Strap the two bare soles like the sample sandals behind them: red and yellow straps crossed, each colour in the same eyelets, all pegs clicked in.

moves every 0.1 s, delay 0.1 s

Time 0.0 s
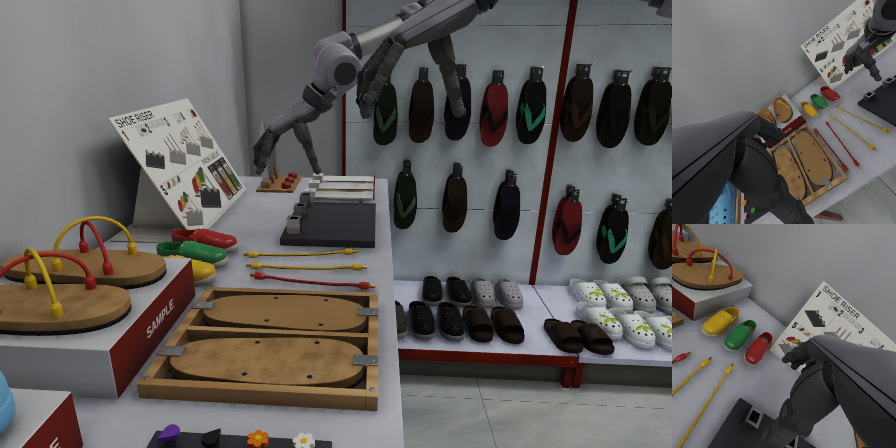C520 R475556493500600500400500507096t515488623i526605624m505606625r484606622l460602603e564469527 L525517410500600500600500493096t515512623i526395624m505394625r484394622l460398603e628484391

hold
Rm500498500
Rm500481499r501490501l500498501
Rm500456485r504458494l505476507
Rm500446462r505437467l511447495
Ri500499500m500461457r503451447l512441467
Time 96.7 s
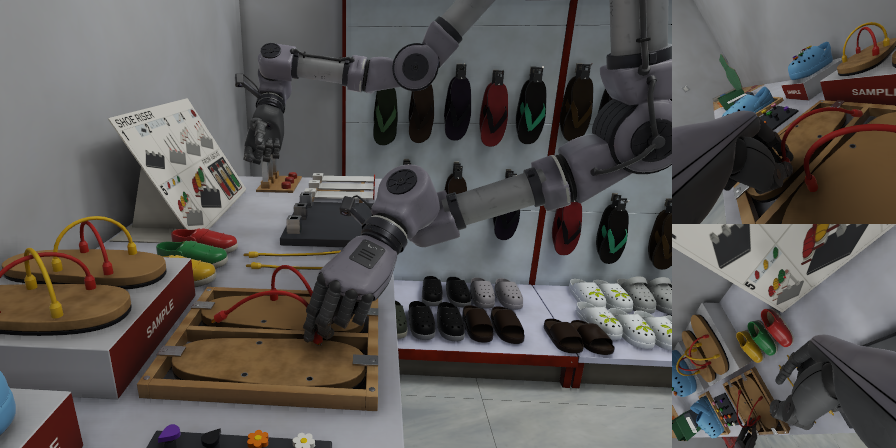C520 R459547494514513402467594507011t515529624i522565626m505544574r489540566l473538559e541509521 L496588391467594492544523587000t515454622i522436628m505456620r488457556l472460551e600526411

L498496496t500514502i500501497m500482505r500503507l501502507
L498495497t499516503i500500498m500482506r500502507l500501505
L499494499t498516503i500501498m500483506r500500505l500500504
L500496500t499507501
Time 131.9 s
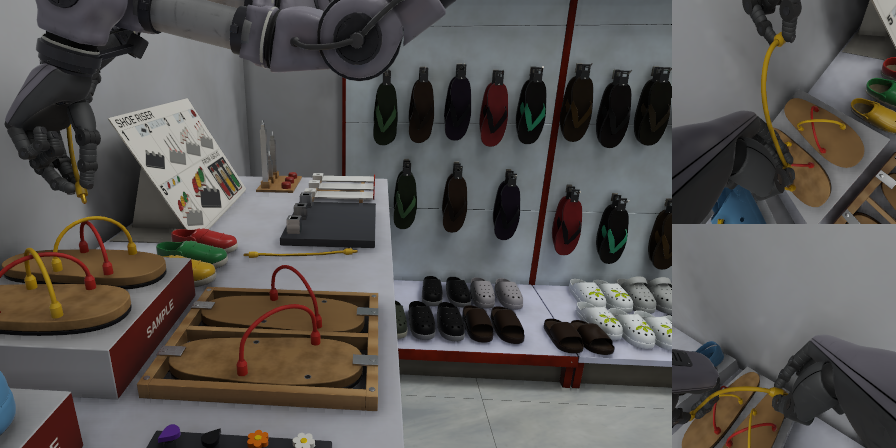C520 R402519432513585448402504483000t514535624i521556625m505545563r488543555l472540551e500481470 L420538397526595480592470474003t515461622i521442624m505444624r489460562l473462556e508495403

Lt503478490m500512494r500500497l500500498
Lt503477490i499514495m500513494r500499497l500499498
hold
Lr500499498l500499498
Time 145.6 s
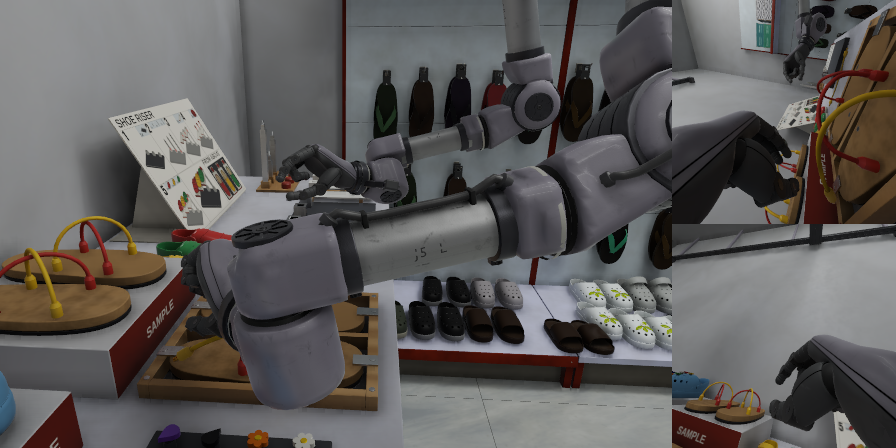C520 R478555455426536443452413507011t515528624i522564625m505544574r489540566l473537560e596525496 L462569373428556540493553415027t515474624i522432625m505432625r489460566l473463560e563517344

L491523498494496492500
L493523501495496493500
L495520503496497494500t500498500m500501500
L497514503497498496500t500495500i500504500m500505500
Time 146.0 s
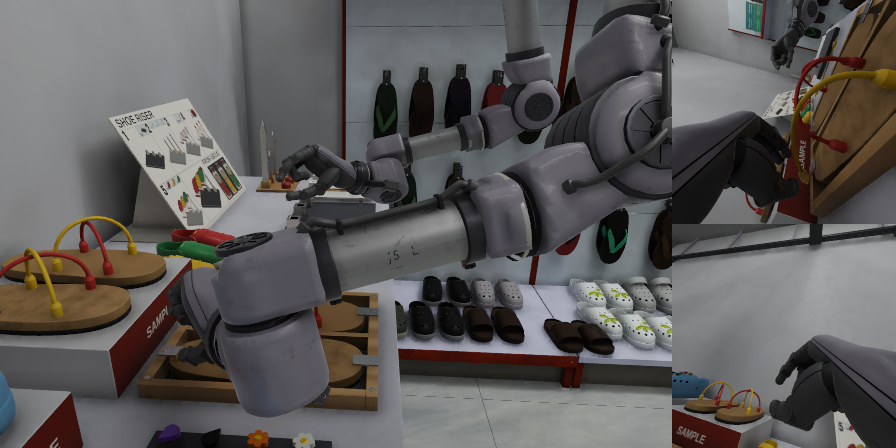C520 R478555455426536443452413507011t515528624i522564625m505544574r489540566l473537560e596525496 L458579372432566533503547412027t515474624i522432625m505432625r489460566l473463560e558519349

L498509502t500495500i499507500m500508500
L500505501t500495500i499509500m500505500
Lt500496500i500504500m500505500
Lt500496500i500503500
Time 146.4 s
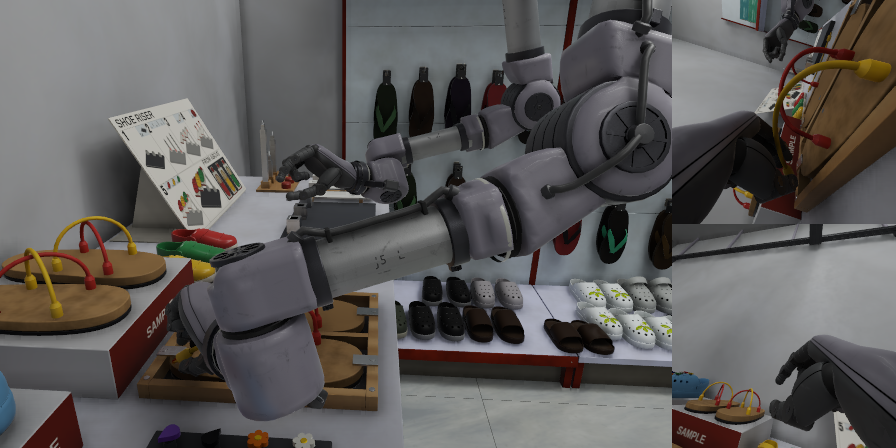C520 R478555455426536443452413507011t515528624i522564625m505544574r489540566l473537560e596525496 L457584373434569530506544410015t515469624i522438625m505439625r489460566l473463560e556519351

Lt501494498i500502499m500504499l500500499
Lt500499500i500501500m500501500l500500499
Lt500495499i500502500m500502499
Lt501485495i499507498m500507497r500499498l500500498
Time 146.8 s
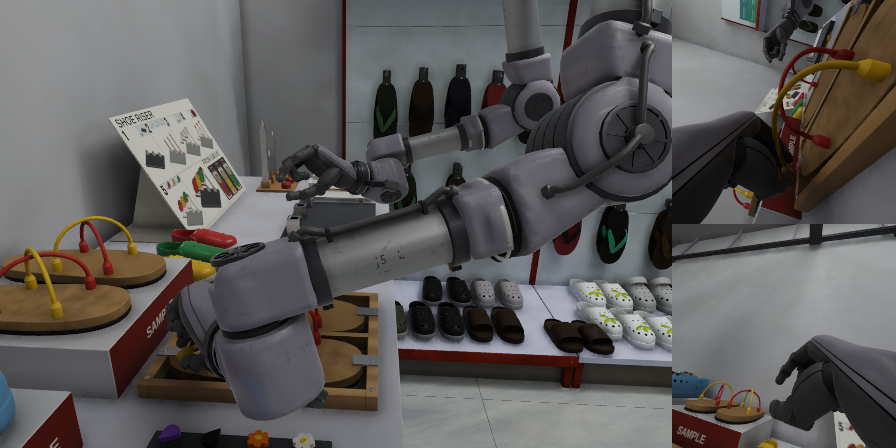C520 R478555455426536443452413507011t515528624i522564625m505544574r489540566l473537560e596525496 L457584373434569530506544410008t515465624i522441625m505442625r489460566l473463559e556519351

Lt503475489i499512495m500512494r500500497l500500497
Lt503475489i499513495m500512494r500500497
Li499513495m500513494r500500497l500500498
Lt503477490r500500497l500500498
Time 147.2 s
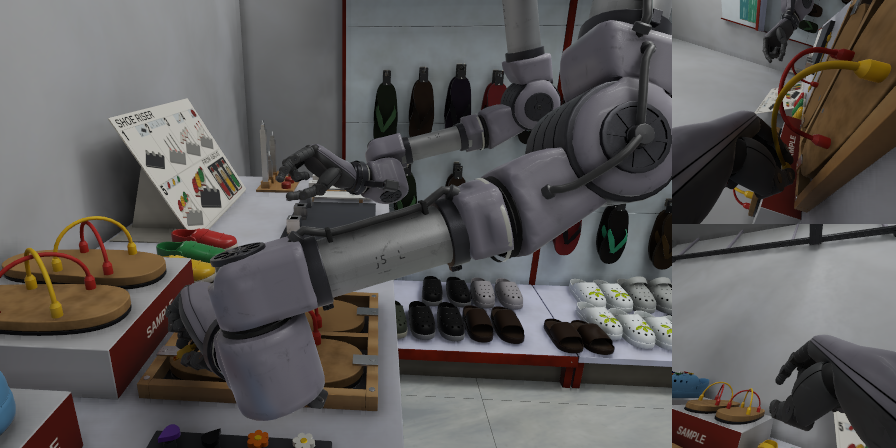C520 R478555455426536443452413507011t515528624i522564625m505544574r489540566l473537560e596525497 L457584373434569530506544410004t515461623i521442625m505443625r489460563l473463556e556519351

Lr500500497l500500498
Lr500499497l500499498
hold
Lr500499498l500499498
hold
L500499501500501499500r500499498l500499498
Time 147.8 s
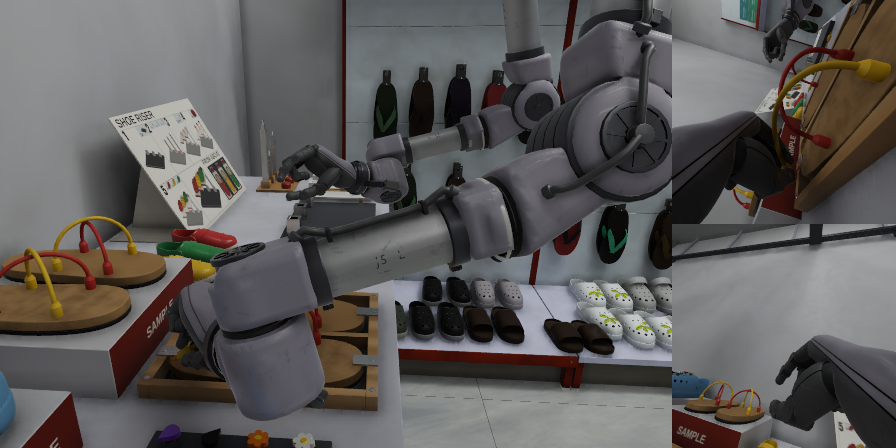C520 R478555455426536443452413507011t515528624i522564625m505544574r489540566l473537560e596525497 L457584373434569530506544410004t515462623i521443625m505443625r488459558l473461553e556519351

L501494502499501494500
L501489504498502489500
L505486509498503484500
L508485514497503481500
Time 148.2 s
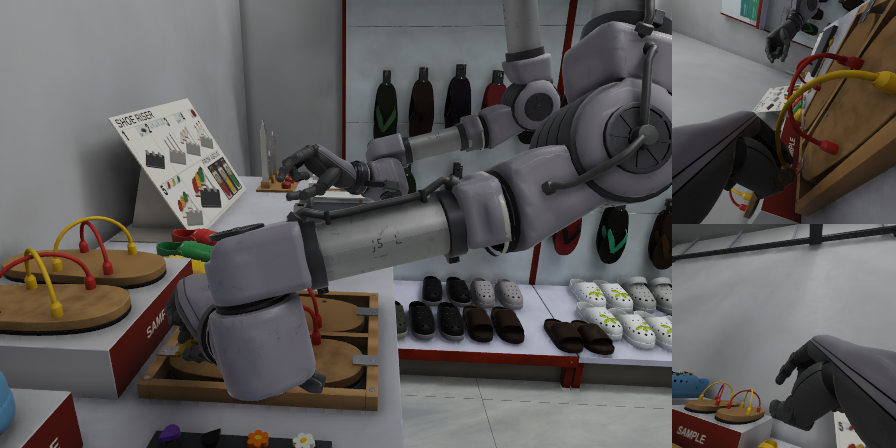C520 R478555455426536443452413507011t515528624i522564625m505544574r489540566l473537560e596525497 L458581373441575530508542410004t515462623i521443625m505443625r488458556l472461551e557520352

L511487518496503479500
L512489519497503479500
L511491519497503479500
L512494520497504479500
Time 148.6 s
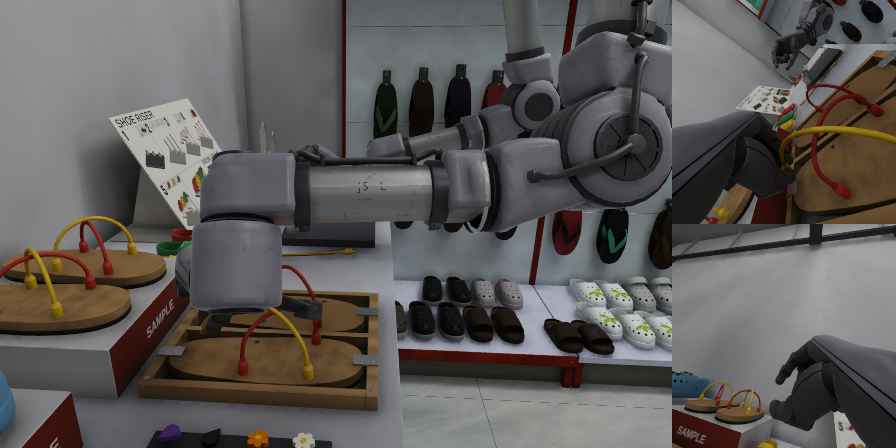C520 R478555455426536443452413507011t515528624i522564625m505544574r489540566l473537560e596525496 L464577380467590528515535407004t515462623i521443625m505443625r488458556l472461551e557522356

L512498521497504479500
L511502520496503479500
L508510516496503479500
L505515511497504480500
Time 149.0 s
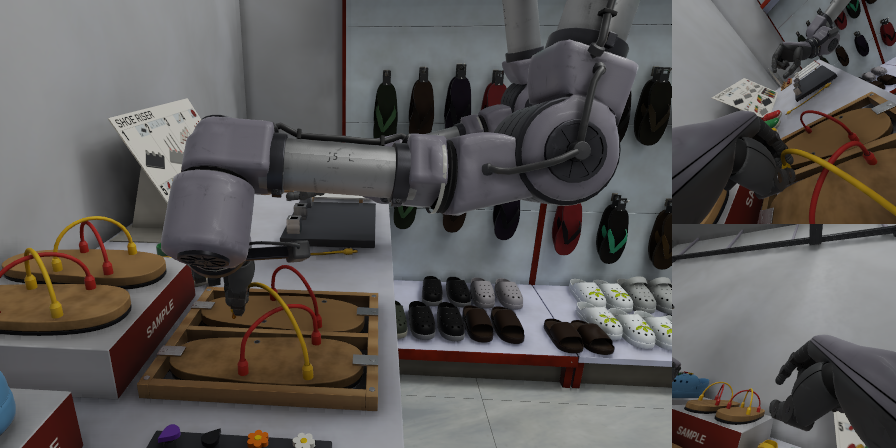C520 R478555455426536443452413507011t515528624i522564625m505544574r489540566l473537560e596525496 L470576389499597524520524405004t515462623i521443625m505443625r488458556l472461551e550523366

L502514507497503482500
L500510503498502486500
L500505501499502492500
hold
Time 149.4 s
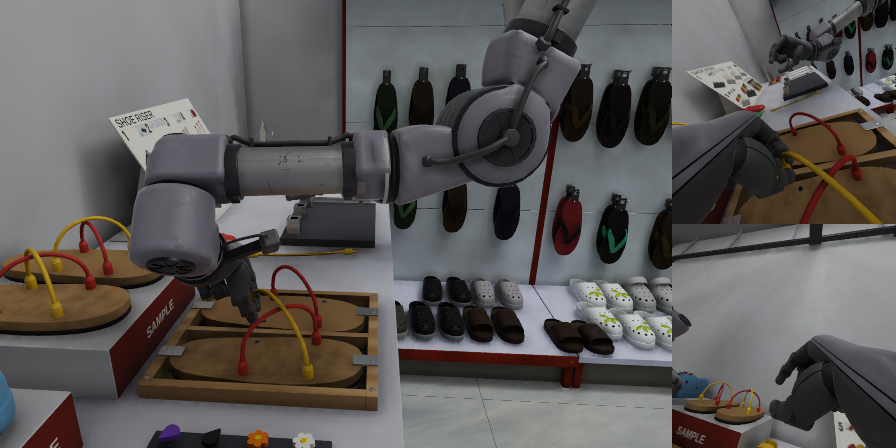C520 R478555455426536443452413507011t515528624i522564625m505544574r489540566l473537560e596525496 L472581392525595520521515403004t515462623i521443625m505443625r488458556l472461551e538519373

hold
hold
hold
hold
L502503494503505501500
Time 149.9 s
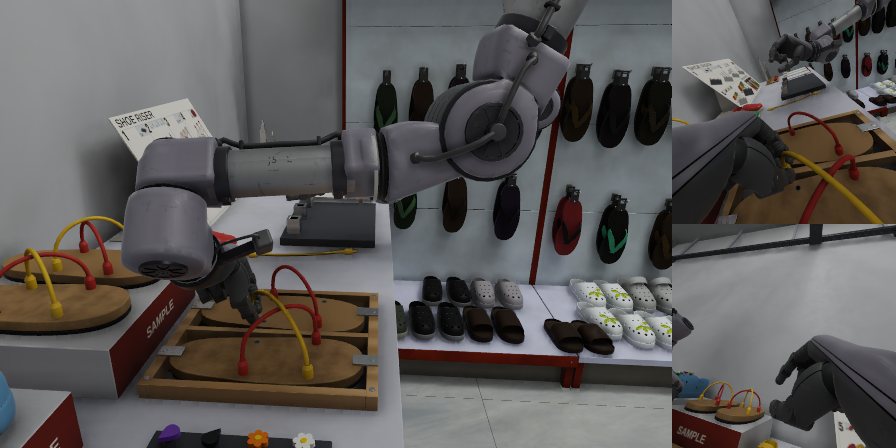C520 R478555455426536443452413507011t515528624i522564625m505544574r489540566l473537560e596525496 L472582392527594520520514403004t515462623i521443625m505443625r488458556l472461551e536519373

L504506490506510501500
L503505492505507500500
L501504497
L501505500
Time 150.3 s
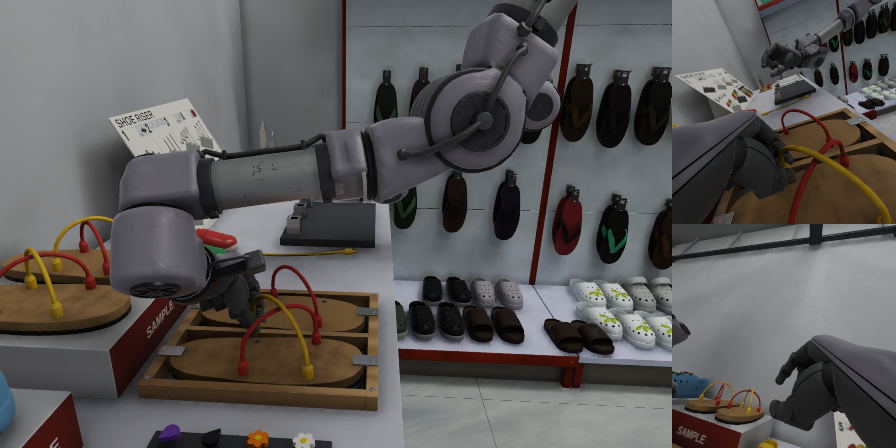C520 R478555455426536443452413507011t515528624i522564625m505544574r489540566l473537560e596525497 L473583389528593523511520403004t515462623i521443625m505443625r488458556l472461551e532516371

L500505501
L500505500
L501505500
hold
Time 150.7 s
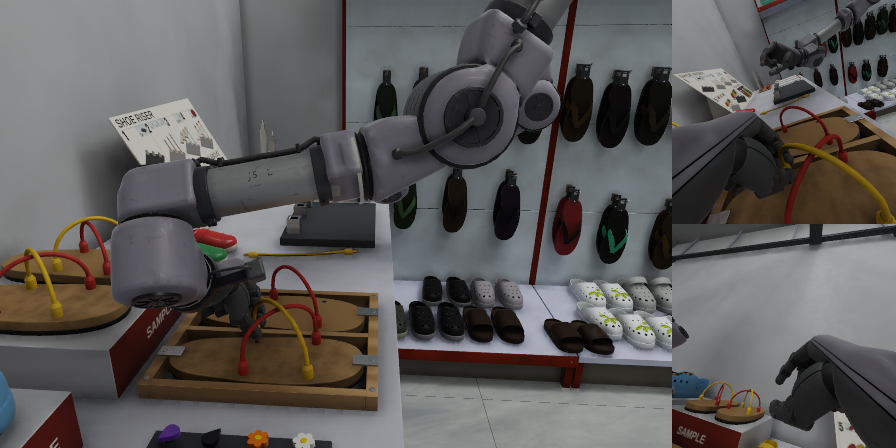C520 R478555455426536443452413507011t515528624i522564625m505544574r489540566l473537560e596525496 L474586389529593523511521403004t515462623i521443625m505443625r488458556l472461551e530515371

hold
L501503500t503473487i499515494m500515492r500499500l500499500
L502504500t504467482i499518491m500518489
L503506499t504466481i498519491
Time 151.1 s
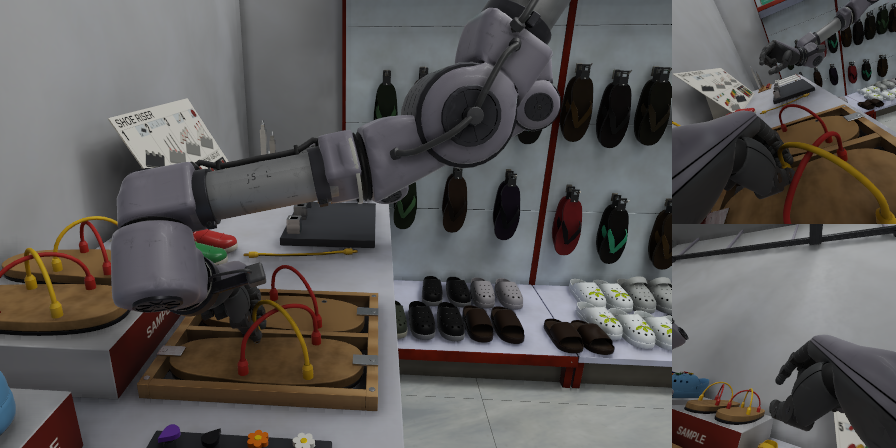C520 R478555455426536443452413507011t515528624i522564625m505544574r489540566l473537560e596525496 L474586389529593523511521403003t515461623i521443625m505443625r488457556l472460551e530515371

L504508499m500519489
L505509500499500499500t505467482
L506511500
L507512500
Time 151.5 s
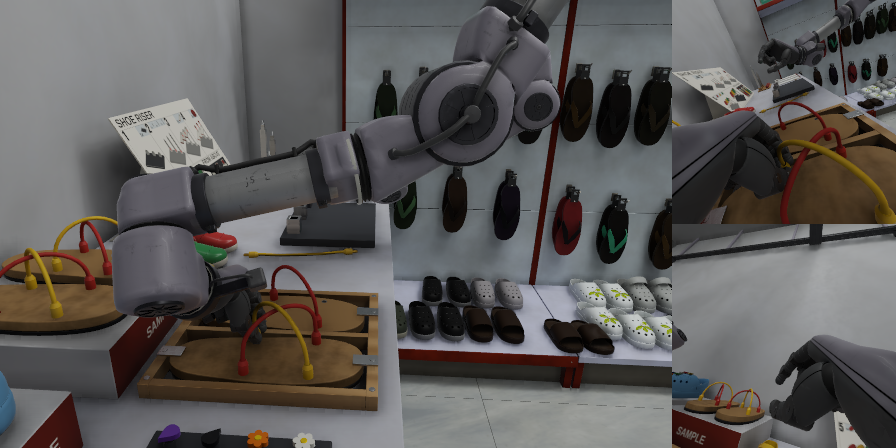C520 R478555455426536443452413507011t515528624i522564625m505544574r489540566l473537560e596525497 L474588389529593523511521403003t515460623i521443625m505442625r488457556l472460551e530515371

L507510500t506466481m500519490
L507511500
hold
hold
L504504501
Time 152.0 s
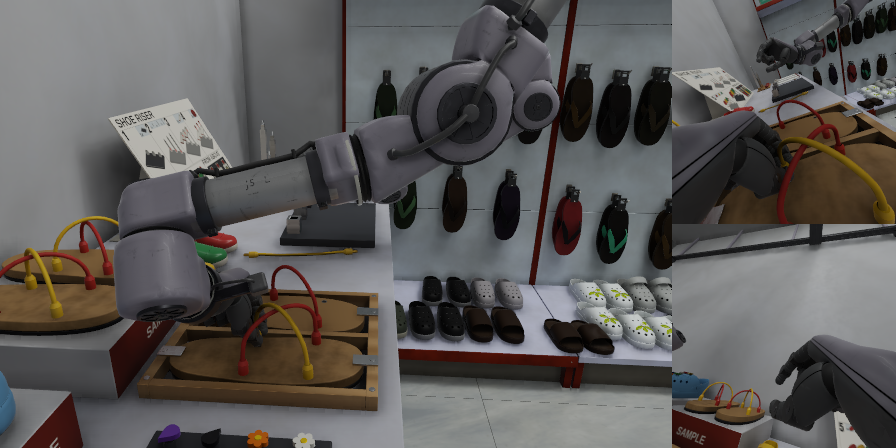C520 R478555455426536443452413507011t515528624i522564625m505544574r489540566l473537560e595525497 L474589389528593523510521403003t515460622i521443625m505442624r488457556l472460551e529515371

L501498501499500499500
L500496501
L498495501500500500500
L497496500
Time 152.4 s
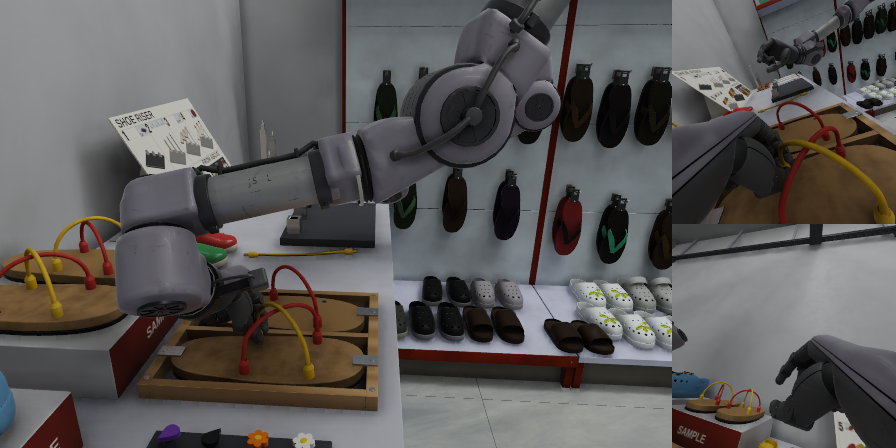C520 R479555455426536443452413507011t515528624i522564625m505544574r489540566l473537560e596525497 L474588389529593523510520403003t515460623i521443625m505442625r488457556l472460551e530515372

hold
hold
R497502501504497498500 L499498500t504473486i499514494m500514492
R494504503508493497500 Lt501490497i500505499m500505498
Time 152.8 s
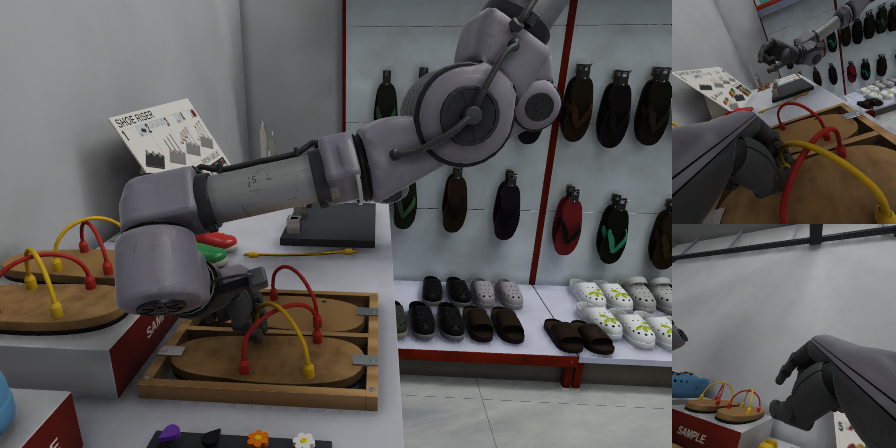C520 R479556455427537443451413506011t515528624i522564625m505544574r489540566l473537560e596525496 L474588389529593523511520403003t515460623i521443625m505443625r488457556l472460551e530515372

R490506506512490496500 Lt500501500i500499500m500499500
R489509508514488495500 L498497500
R488510508515487494500 L492492498
R488510508515488494500 L484485497499499500500t500499500i500499500m500499500
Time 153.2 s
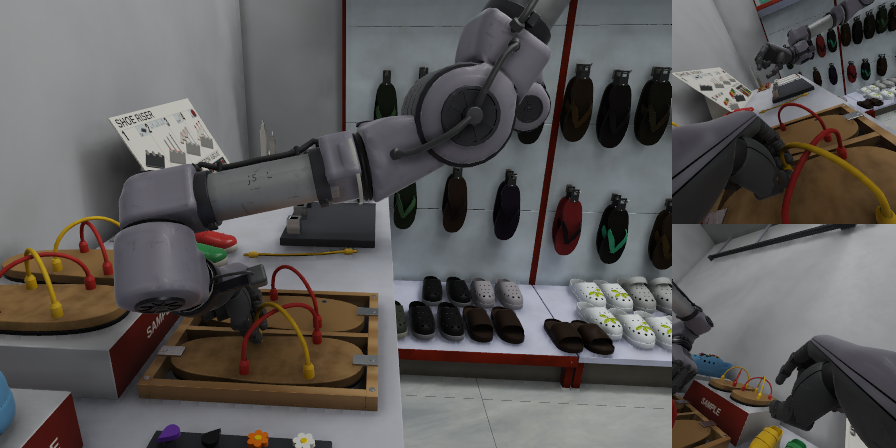C520 R475559458439552440447417482011t515528624i522564625m505544574r489540566l473537560e592526499 L474587390529593523510520403007t514463623i521442625m505441625r488457556l472460551e530515372

R487510508516488494500 L475474496496493500500t500503500i500497500m500497500r500501501l500500501
R488510507516488494500 L470466497494487500500t500509501i501492500m500493500r500502505l500501504
R490511507516488493500 L470463498492482499500t500511501i501491501m500492500r500501505l500501504
R489511508516488493500 L469461498490477499500r500501505l500501505
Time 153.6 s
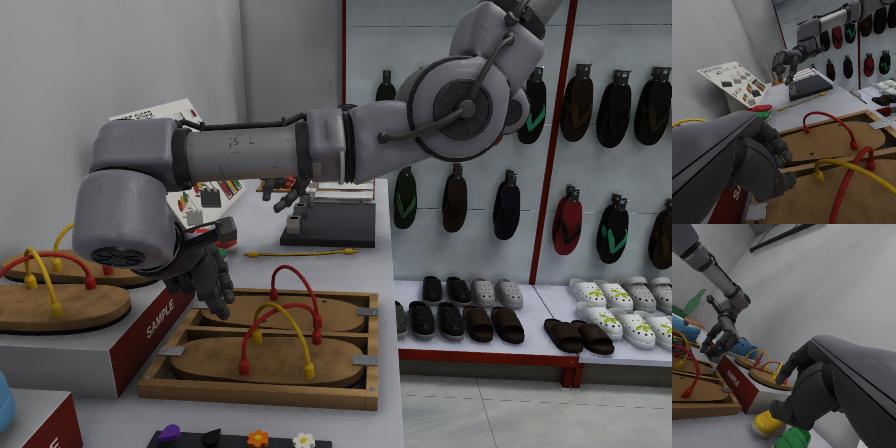C520 R471564461455570444446429454011t515528624i522564625m505544574r489540566l473537560e583528501 L462574388526595520524514404017t515468624i522436625m505436625r488459559l472460554e528514371

R488510508515488494500 L469461499489476499500i500498500r500501505l500501504
R489510507515488495500 L469461500489476499500r500501504l500501503
R488510506515488494500 L469461500489476499500r500501503l500501502
R488510505515488494500 L470460499489476499500
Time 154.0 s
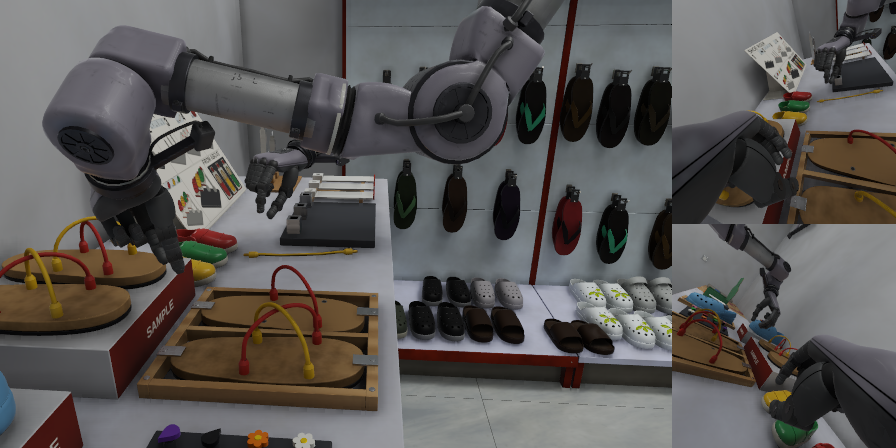C520 R466569465471585455452447430011t515528624i522564625m505544574r489540566l473537560e571528500 L448557387521597512557498418026t514474624i522432625m505432625r489460565l473462558e529514373

R488510506515488494500 L470460499489477500500
R489511506516487494500 L469460500488477500500
R489510506516487495500 L469461500488476499500
R489510505515488495500 L469460500488476499500
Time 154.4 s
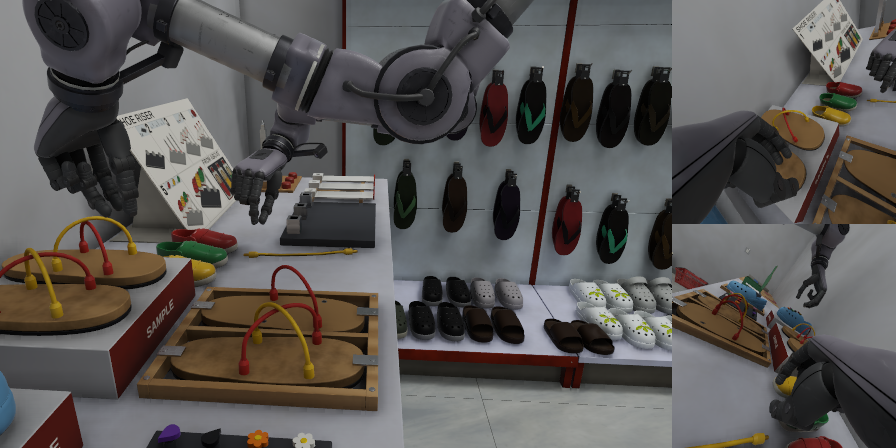C520 R462575468486595472463469412011t515528624i522564625m505544574r489540566l473537560e556527497 L435540386519598503582486444027t514474624i522432625m505432625r489460566l473462559e522511381

R489510505515488494500 L470460500488477499500
R489511505515488494500 L471462500488477499500
R491508503513490495500 L477471500490480499500
R495505502511492496500 L485480501492484500500
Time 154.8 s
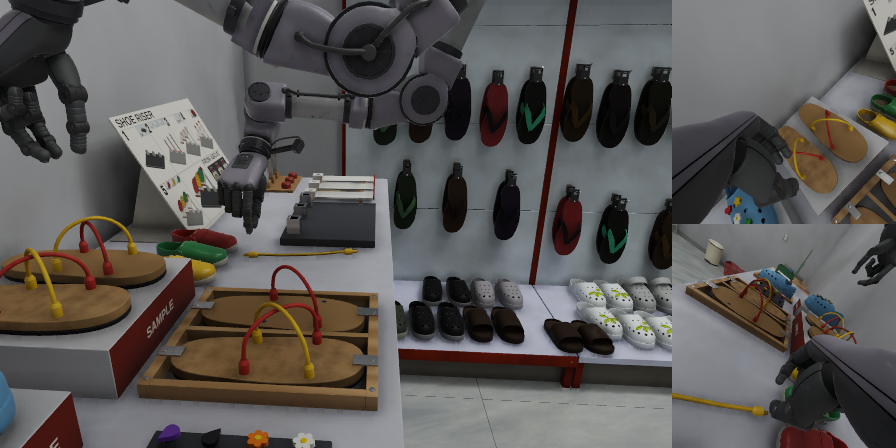C520 R457579471497600492478492403011t515528624i522564625m505544574r489540566l473537560e541522492 L422523386521598494595478479027t514474624i522432625m505432625r489460566l473462559e510499392

R498502501506495498500 L494491501495491500500
hold
R501501500
R501500499500500500500 L500501500
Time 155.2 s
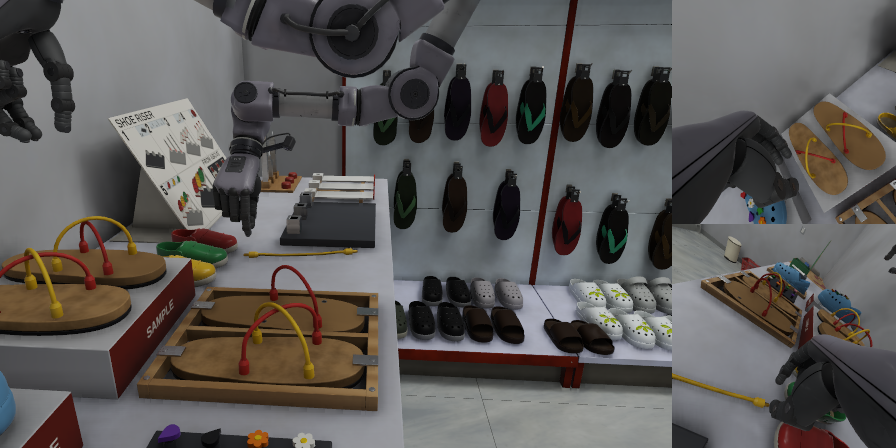C520 R457580472500600500484500401011t515528624i522564625m505544574r489540566l473537560e535519489 L420519386522597491597477492027t514474624i522432625m505432625r489460566l473462559e506494396

hold
R499500500
hold
hold
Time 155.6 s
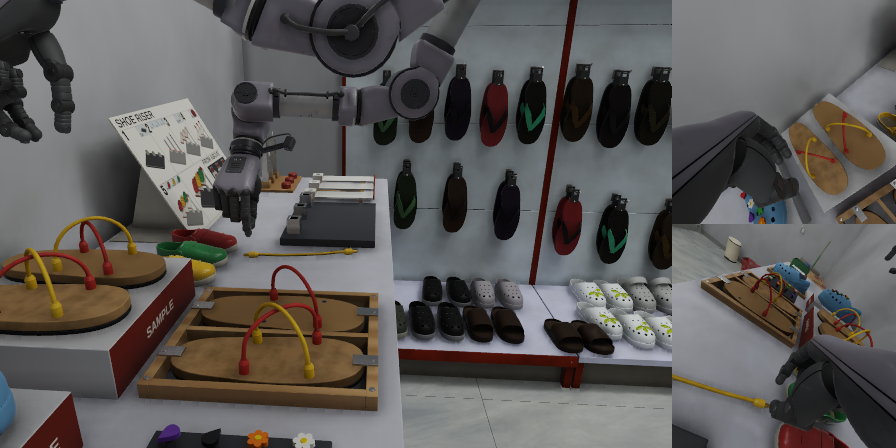C520 R457580471500600500484500401011t515528624i522564625m505544574r489540566l473537560e535519489 L419519386522597491597477491027t514474624i522432625m505432625r489460566l473462559e506494396

R501507501
R501514502500499500500
R501519502
R500520501501499500500
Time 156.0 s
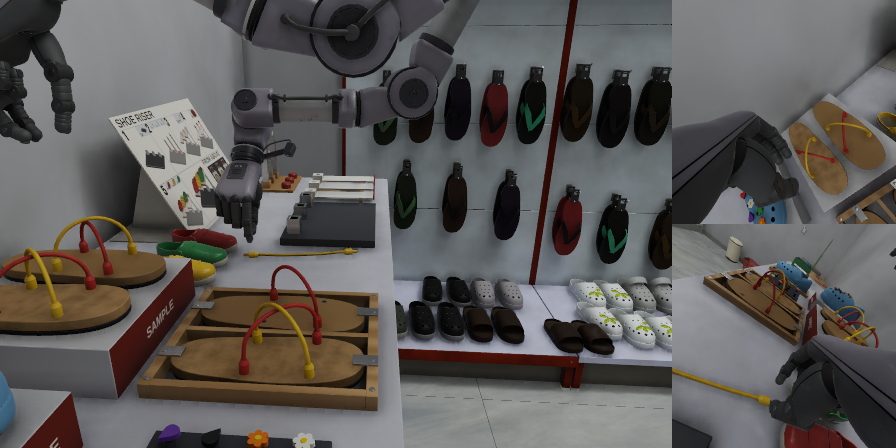C520 R457584472500600500485500401011t515528624i522564625m505544574r489540566l473537560e535519489 L420519386522597491597477491027t514474624i522432625m505432625r489460566l473462559e506494396

R501521501501499500500
R501518500i500499500
R500513501500499500500t500504500i500495500
R500507500
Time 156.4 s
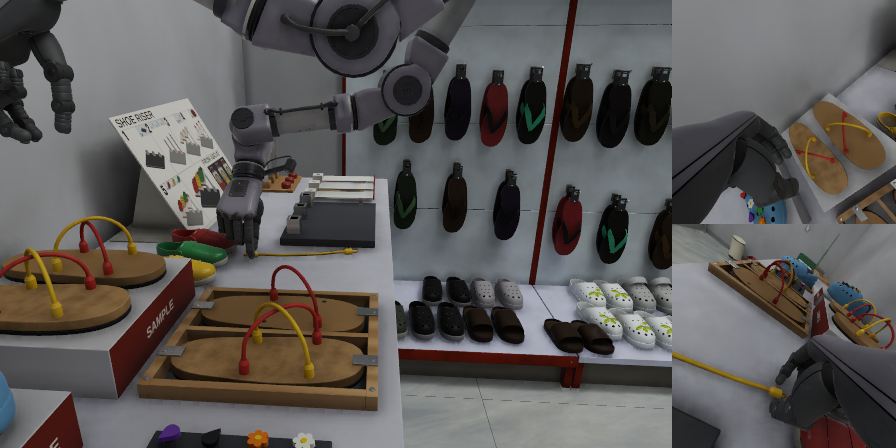C520 R457593472501600500486500401010t515528624i522563626m505544574r489540566l473537560e532518490 L420519386522597491597477491027t514474624i522432625m505432625r489460566l473462559e506494396

R500503500i500495500
Rt500503500i500495500
Ri500495500
Rt500503501i500494500
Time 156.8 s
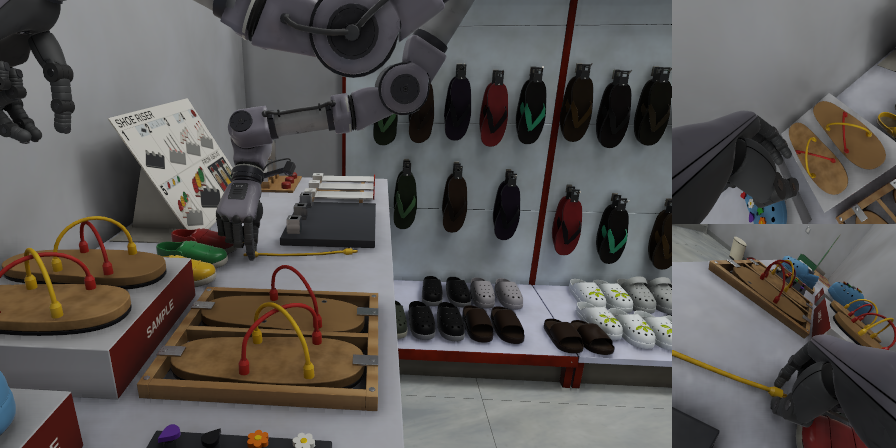C520 R457593472501600500487500401003t515533624i521558626m505544574r489540566l473537560e531517490 L420519386522597491597477491027t514474624i522432625m505432625r489460566l473462559e506494396

Rt500499500i500497499
Rt500506498i499492496m500500499r500500499l500500499
Rt501513496i499486494m500500497r500500497l500500497
Rt502517494i499484493
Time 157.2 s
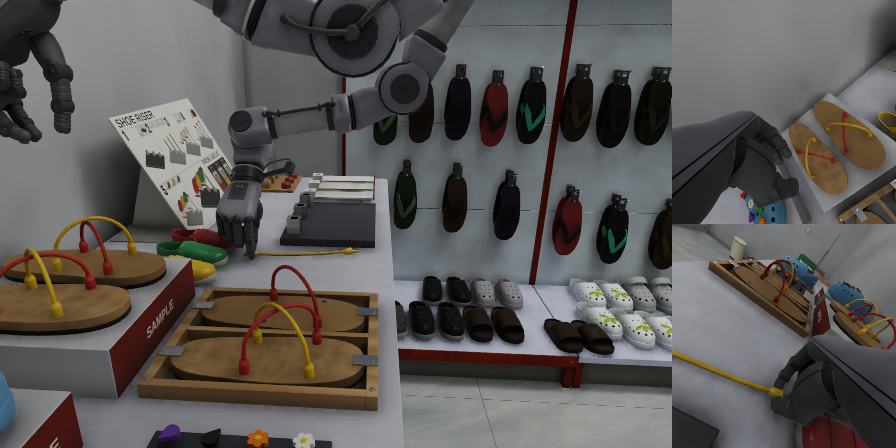C520 R457594472501600500487500401001t515533624i521556625m505544574r489540565l473537559e531517490 L419519386522597491597477491027t514474624i522432625m505432625r489460566l473462559e506494396

Rm500500497r500500497l500500497
Ri499484493m500500497r500500497
Rm500500497l500500498
R501500501m500500497r500500497l500500498
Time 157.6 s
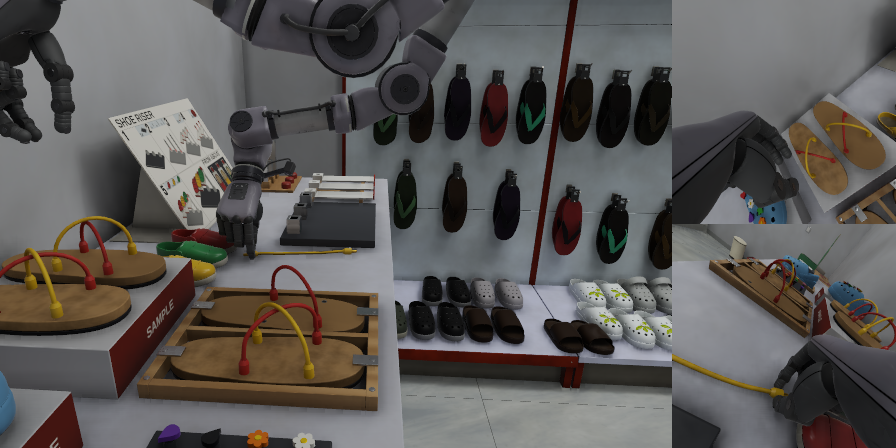C520 R457594472501600500487500401000t514535624i521555625m505544569r489540561l473537555e531517490 L419519386522597491597477491027t514474624i522432625m505432625r489460566l473462559e506494396

R501496501
R500490500t504515495m500500497r500501497l500501498
R500483499
R499472499m500500497r500501498l500501498
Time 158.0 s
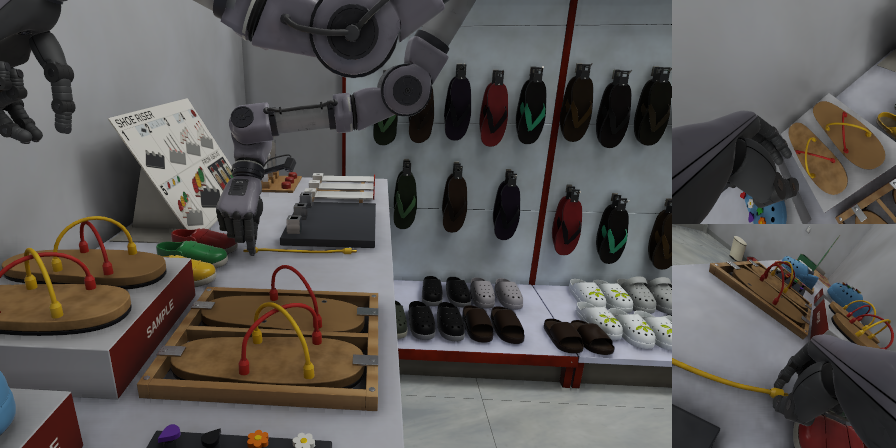C520 R457591472500600500487500401000t513535624i521555625m505544566r488541558l473538553e532518490 L420519386522597491597477491027t514474624i522432625m505432625r489460566l473462559e506494396

R498460498
R497451497
R496449497499501499500t505516495m500501499r500501499l500501499
R495449496497505498500
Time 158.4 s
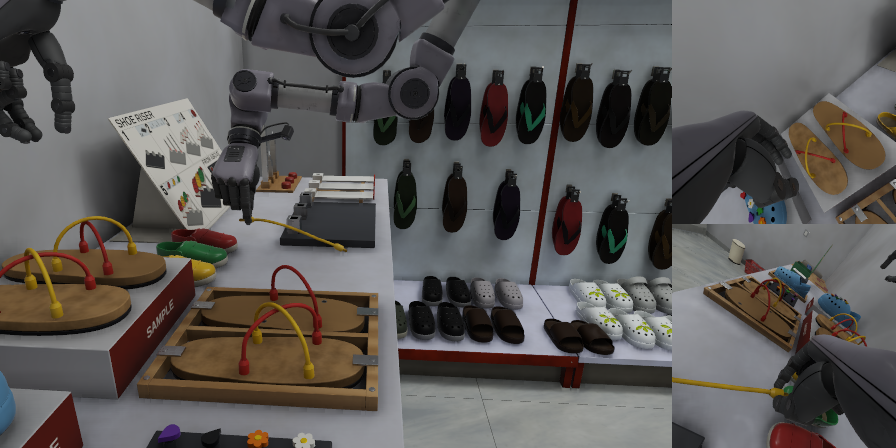C520 R456572471500600500486500401000t513535624i521555625m505544564r488542556l473539551e535519488 L420519386522597491597477491027t514474624i522432625m505432625r489460566l473462559e506494396

R493448496495509496500
R492449495494512495500
R491450494493513495500
R490449493492513495500
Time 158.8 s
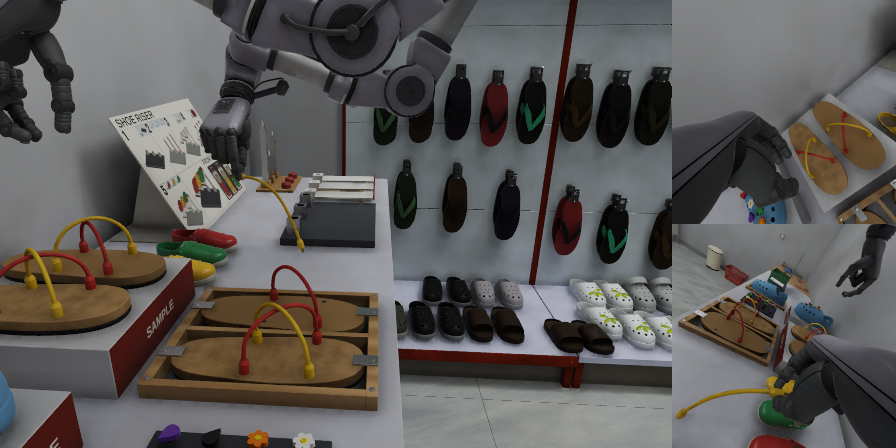C520 R453550469505600493472494404000t514535624i521555625m505545563r488543555l472539551e533518488 L420519386522597491597477491027t514474624i522432625m505432625r489460566l473462559e506494396

R488451492492512495500
R485453489493512495500
R480457484493513494500
R474463479493513494500
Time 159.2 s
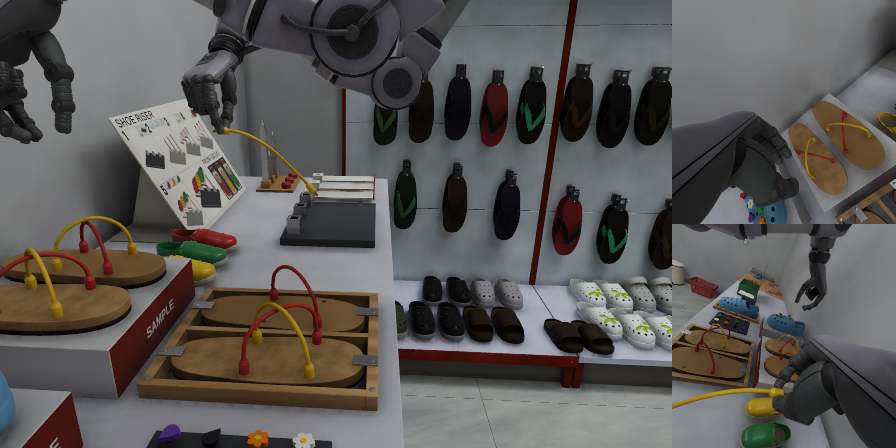C520 R448529464509598481454487412000t514535624i521555625m505545563r488543555l472539551e527515488 L420519386522597491597477491027t514474624i522432625m505432625r489460566l473462559e506494396

R469468475493513495500
R466473472493513496500
R464478470492513496500
R463484470493513496500
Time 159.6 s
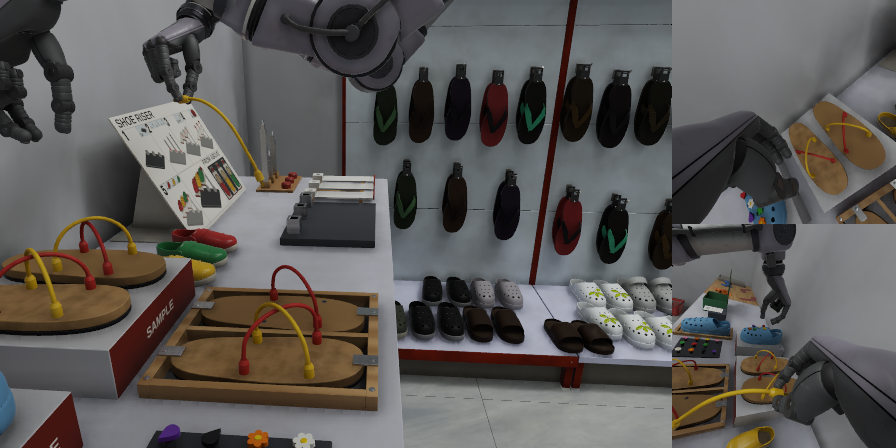C520 R434515453512594468437483424000t514535624i521555625m505545563r488543555l472539551e517506482 L420519386522597491597477491027t514474624i522432625m505432625r489460566l473462559e506494396

R462488468493514495500
R461491467493514496500
R461494468493513496500
R463496469493513496500
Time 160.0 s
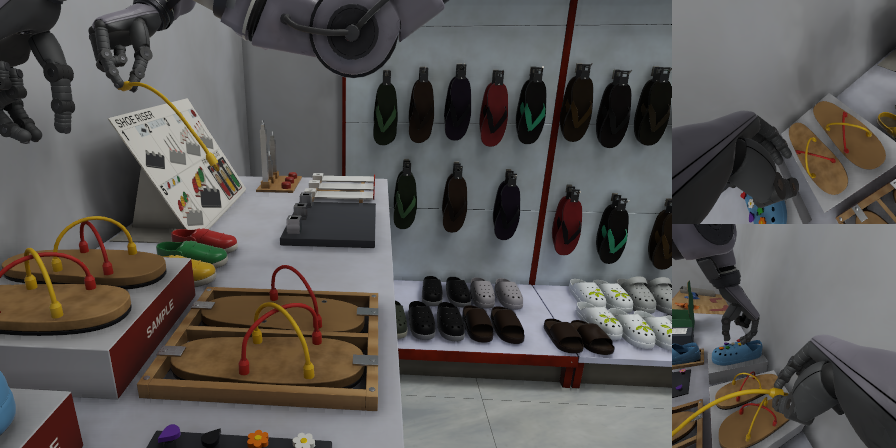C520 R418510438512589456422481440000t514535624i521555625m505545563r488543555l472539551e508495476 L420519386522597491597477491027t514474624i522432625m505432625r489460566l473462559e506494396

R465497471493514496500
R470499475493514496500t506516494l500501500
R475501480493514496500
R482502486494512497500
